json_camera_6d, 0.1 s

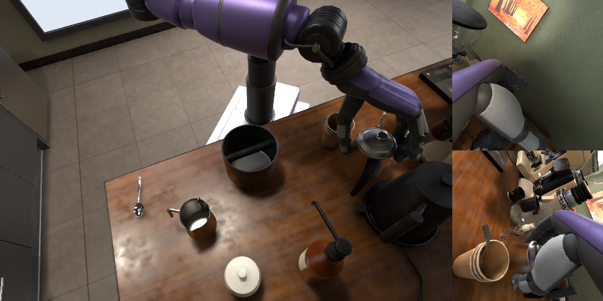R 382 -11 678, 12 82 56, 99 -4 -15, 89, tips 27 28 218, 37 144 219, 7 142 219, -22 137 213, -48 154 191. L 433 -156 294, -44 89 -7, -89 -42 18, 168, tips 26 19 216, 37 -182 218, 7 -183 219, -22 -184 213, -49 -181 180. Camera 721, -8 -52 -85
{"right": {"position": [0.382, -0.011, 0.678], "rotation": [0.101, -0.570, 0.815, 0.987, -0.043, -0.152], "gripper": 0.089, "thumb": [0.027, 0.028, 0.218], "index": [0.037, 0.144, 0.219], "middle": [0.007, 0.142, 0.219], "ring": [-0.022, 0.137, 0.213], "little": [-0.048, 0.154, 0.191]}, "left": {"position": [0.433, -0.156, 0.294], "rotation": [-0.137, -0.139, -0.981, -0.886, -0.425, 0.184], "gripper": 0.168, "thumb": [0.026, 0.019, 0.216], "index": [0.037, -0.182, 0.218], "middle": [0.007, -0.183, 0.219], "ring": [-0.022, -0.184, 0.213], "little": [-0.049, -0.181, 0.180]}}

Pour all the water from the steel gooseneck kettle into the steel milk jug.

{"right": {"position": [0.373, -0.030, 0.647], "rotation": [0.102, -0.570, 0.815, 0.987, -0.042, -0.152], "gripper": 0.075, "thumb": [0.029, 0.056, 0.213], "index": [0.036, 0.127, 0.218], "middle": [0.007, 0.132, 0.217], "ring": [-0.022, 0.137, 0.213], "little": [-0.048, 0.154, 0.191]}, "left": {"position": [0.433, -0.156, 0.294], "rotation": [-0.136, -0.140, -0.981, -0.887, -0.425, 0.184], "gripper": 0.168, "thumb": [0.026, 0.019, 0.216], "index": [0.037, -0.182, 0.218], "middle": [0.007, -0.183, 0.219], "ring": [-0.022, -0.184, 0.213], "little": [-0.049, -0.181, 0.180]}}
